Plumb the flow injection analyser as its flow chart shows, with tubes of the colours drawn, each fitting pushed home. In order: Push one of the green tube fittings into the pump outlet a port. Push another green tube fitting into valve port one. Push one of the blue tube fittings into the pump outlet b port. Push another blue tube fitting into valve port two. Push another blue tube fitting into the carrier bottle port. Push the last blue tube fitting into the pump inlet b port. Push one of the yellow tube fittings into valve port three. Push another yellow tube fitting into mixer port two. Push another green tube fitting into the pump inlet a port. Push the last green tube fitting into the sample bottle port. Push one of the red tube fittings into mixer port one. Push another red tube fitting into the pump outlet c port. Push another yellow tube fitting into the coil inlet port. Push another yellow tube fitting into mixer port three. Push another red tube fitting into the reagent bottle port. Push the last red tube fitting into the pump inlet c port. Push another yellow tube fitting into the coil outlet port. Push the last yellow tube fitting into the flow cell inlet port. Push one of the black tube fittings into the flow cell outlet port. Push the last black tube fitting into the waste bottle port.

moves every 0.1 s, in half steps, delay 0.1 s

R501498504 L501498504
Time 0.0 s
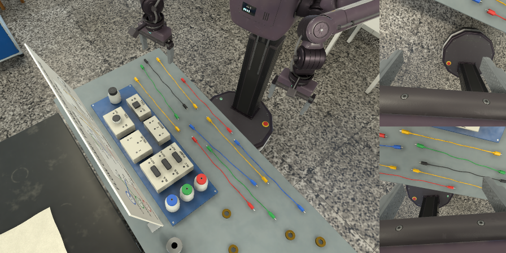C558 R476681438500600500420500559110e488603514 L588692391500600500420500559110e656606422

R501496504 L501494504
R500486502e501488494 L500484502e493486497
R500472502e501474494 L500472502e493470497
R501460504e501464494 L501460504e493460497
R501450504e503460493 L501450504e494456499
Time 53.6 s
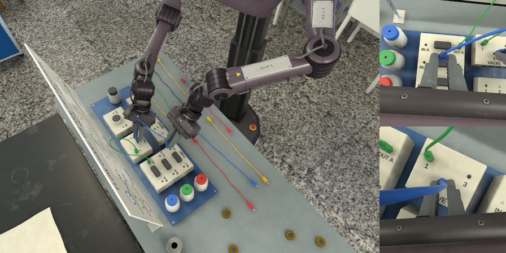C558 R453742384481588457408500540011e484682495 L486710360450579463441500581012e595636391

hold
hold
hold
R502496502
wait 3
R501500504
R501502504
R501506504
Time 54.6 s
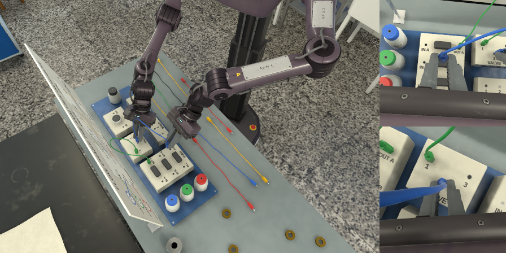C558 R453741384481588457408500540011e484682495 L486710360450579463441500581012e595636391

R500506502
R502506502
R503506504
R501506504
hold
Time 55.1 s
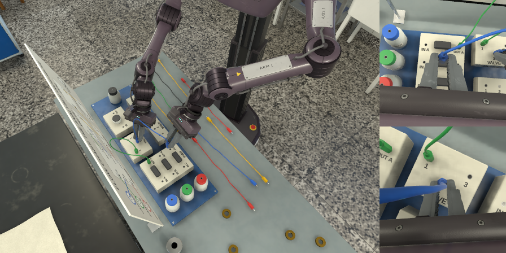C558 R453743384480588457409500540011e484682495 L486710360450578463441500581012e595636391

R503506504
R500508502
R501508504
hold
hold
hold
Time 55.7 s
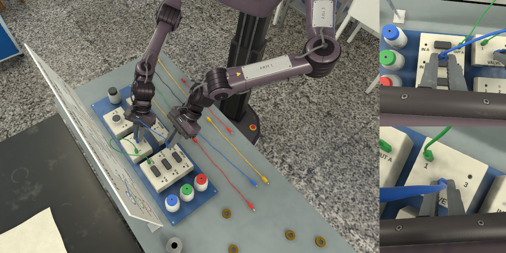C558 R453743384481588457408500540011e484682495 L486710360450579463441500581012e595636391

hold
R503508506
hold
R503510506
R503512506
R503514504
R501516504500500500500
R501518504
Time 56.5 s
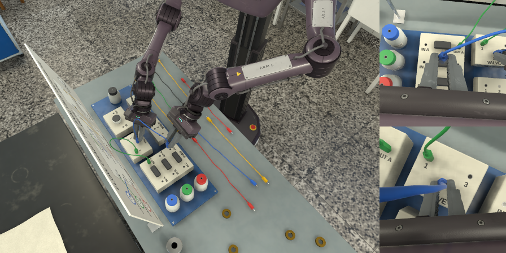C558 R453743384480588456409500540011e484682495 L486710360450578463441500581012e595636391

R501520504
R501524506502500500500
R501524506
R501526506502500500500
hold
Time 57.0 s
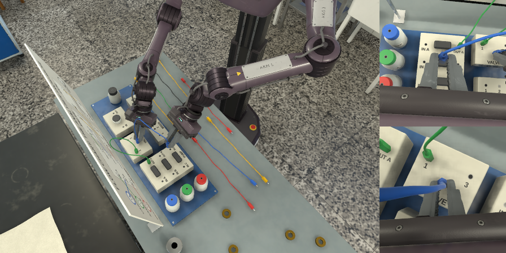C558 R453744384479586454409499541011e484683496 L486710360450578463441500581012e595636391

R501522508502500500500
R501524508502500500500
R501526508502500500500
R501528508502500500500
hold
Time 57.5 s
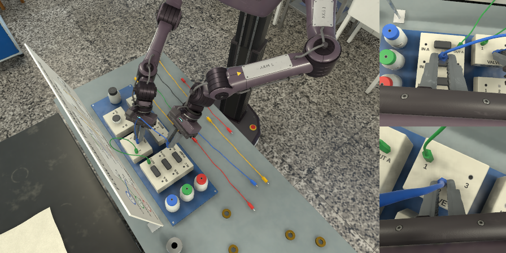C558 R452744384478585453409499541011e484683497 L487710360450578463441500581012e595636391

R502528510504500499500
R502530510504500499500
R502530510502500500500
hold
R502528510504500499500
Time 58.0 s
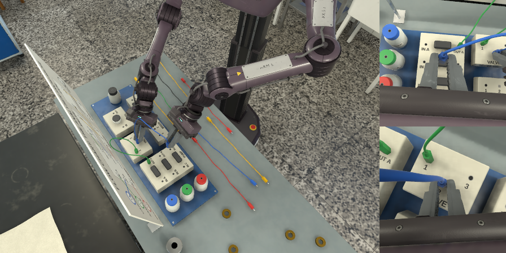C558 R452745384477584451409499541011e484683498 L487710360450578463441500581012e594636391

R502528510504500501500
R500500500500500500500
R498500500502500498500
hold
hold
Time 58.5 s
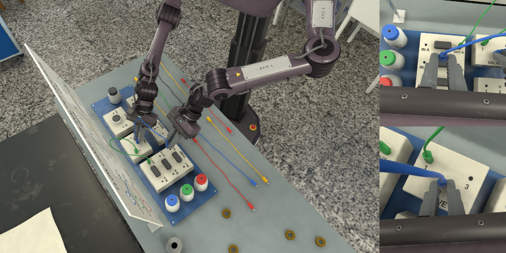C558 R452745384477583450409499541011e484684499 L486710360450579464441500581012e595636391

hold
hold
hold
R500498502
hold
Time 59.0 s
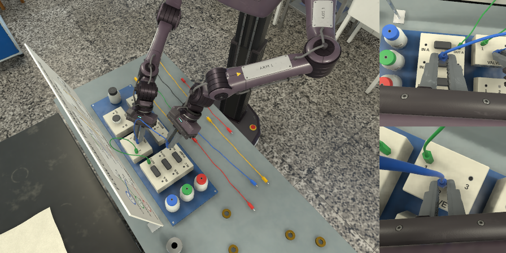C558 R452745384477583450409499541011e484684499 L486710360450579463441500581012e595636391

hold
hold
R500500502500500500510 L499500504
L497504507
L495504507
L495504507
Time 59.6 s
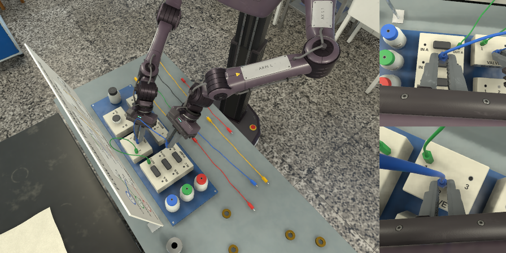C558 R452745384477583450409499541011e484684499 L486710360450579463441500581012e594636391

R500498502 L497504507
R503492504 L497504507
R506472513 L497502507
R512448524 L497502507
R513422532498500500500 L491508509
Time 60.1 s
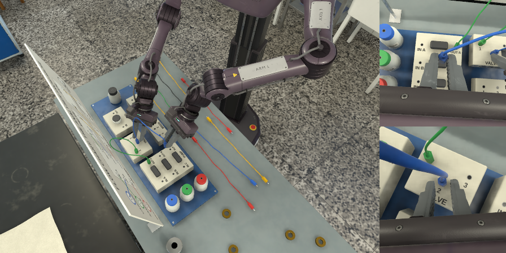C558 R453741385477583450409499541021e484684500 L484712362450579463441500581012e593637392

R516404534498500500503 L484516517
R513394530498500500500 L472538527
R515398530498498500500 L461560533
R524430549498498500500 L468572527
R533464568 L484574515e463532524
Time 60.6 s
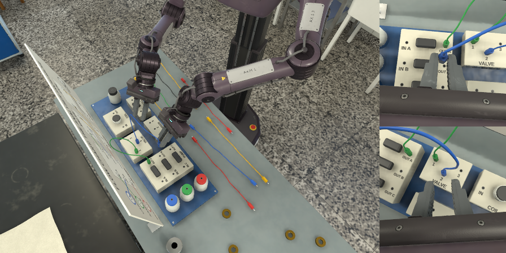C558 R457715394477582448408500540024e488688508 L477723367450579464441500581012e586642395

R535486569 L497566509e473526521
R532496560 L503552504
R526500547 L504542501
R519500531 L502530502
R511500517 L502516502
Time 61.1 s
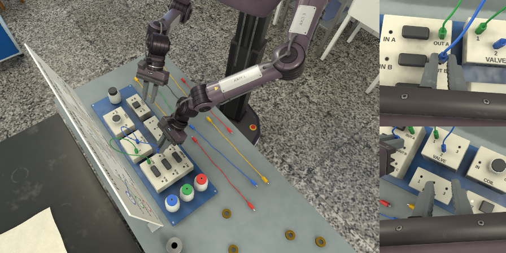C558 R465712410477582447408500540024e495693521 L476738369450579463441500581012e580650400

L502504500
hold
hold
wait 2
R502500502
L504496501
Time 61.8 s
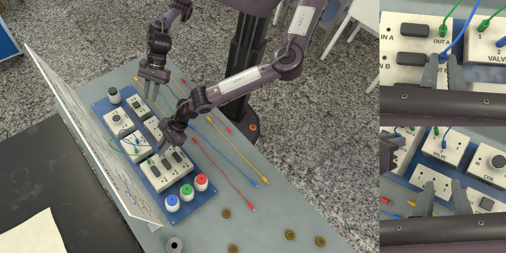C558 R466713411477582448408500540024e496693523 L476740368450579463441500581012e579651401

hold
L504498501
hold
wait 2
L502506500
L502514498
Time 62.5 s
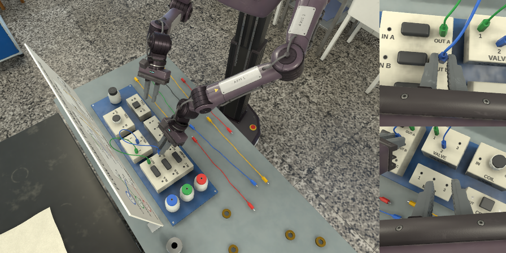C558 R466713411477582448408500540024e496693523 L476740368450579463441500581012e580651401

L502522500
L505526503
L507526503
R502500500 L509530505
L509528505
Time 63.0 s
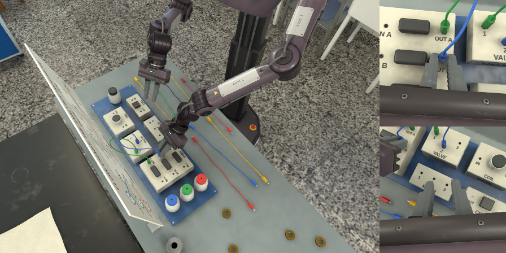C558 R466713411477582448408500540024e496693523 L476744368449578463441500581012e578653403

hold
L507510503
L504502501
hold
L502500502
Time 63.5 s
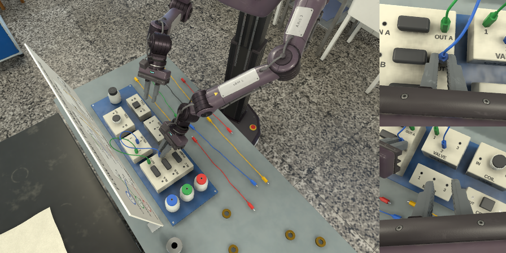C558 R466713411477582448408500540024e496693523 L476745368449578463441500581012e578654403

hold
hold
R511504518500496500522 L502500502500500500510
R520510539500490500500 L502500502500500500509
R531516556502486500500
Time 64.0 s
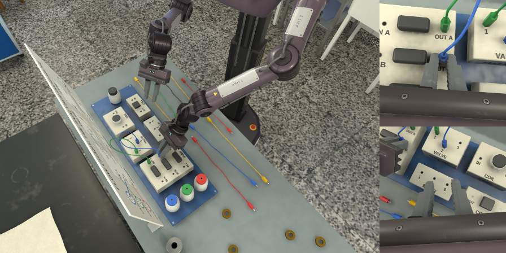C558 R467713412478582448408500539024e497693525 L476745368450578463441500581011e578654403

R537520565502484500500
R540524575502482498500 L502496502
R543526578502480498500e547494563 L505492503
R545526576502480500500e533488566 L516470510e514482484
R540524571502482500500 L525446516e534470470
